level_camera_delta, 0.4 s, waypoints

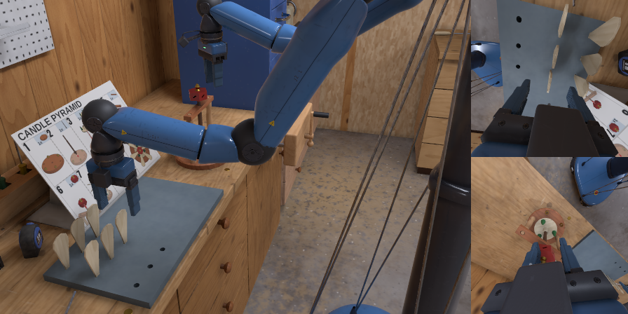R -80 424 1268, 0 100 0, 52 0 -85, 40. L -288 563 802, 0 100 0, -95 0 32, 75. Base. Camera 692, -1 48 88, 100 3 0

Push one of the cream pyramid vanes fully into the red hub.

R447488497500536500500 L500499500500500500500 B500500500
